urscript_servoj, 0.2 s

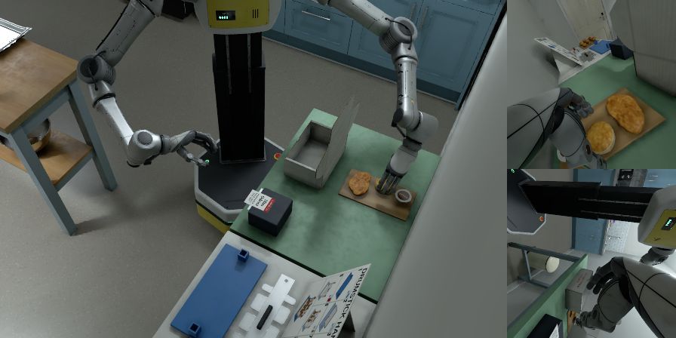R joints 36 51 -55 78 -46 70 6, 556 -137 168, 37 79 -50, -91 42 0, 42, tips 14 22 134, 25 80 135, 6 80 135, -11 80 131. L joints 26 61 -35 77 95 -47 -35, 619 484 59, -7 -10 -99, -82 57 0, 82, tips 10 -1 134, 25 -99 135, 6 -100 135, -11 -100 131. Torso joints 928. Base. Camera 1632 -50 1449, -62 4 -78, 8 100 -1
servoj([0.6232, 0.8842, -0.9551, 1.3649, -0.7970, 1.2177, 0.1121]) # right
rq_move(153) # right
set_thumb([0.014, 0.022, 0.134]) # right
set_index([0.025, 0.080, 0.135]) # right
set_middle([0.006, 0.080, 0.135]) # right
set_ring([-0.011, 0.080, 0.131]) # right
servoj([0.4468, 1.0719, -0.6166, 1.3423, 1.6528, -0.8281, -0.6054]) # left
rq_move(53) # left
set_thumb([0.010, -0.001, 0.134]) # left
set_index([0.025, -0.099, 0.135]) # left
set_middle([0.006, -0.100, 0.135]) # left
set_ring([-0.011, -0.100, 0.131]) # left
set_torso([0.928])
set_base([0.000, 0.000, 0.0000])

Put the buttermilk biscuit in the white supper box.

set_thumb([0.014, 0.021, 0.134]) # right
set_index([0.025, 0.079, 0.135]) # right
set_middle([0.006, 0.079, 0.135]) # right
servoj([0.4433, 1.0340, -0.6187, 1.2917, 1.6496, -0.8167, -0.6472]) # left
rq_move(97) # left
set_thumb([0.012, -0.011, 0.134]) # left
set_index([0.025, -0.089, 0.135]) # left
set_middle([0.006, -0.090, 0.135]) # left
set_ring([-0.011, -0.090, 0.131]) # left
set_base([0.000, 0.000, -0.0001])
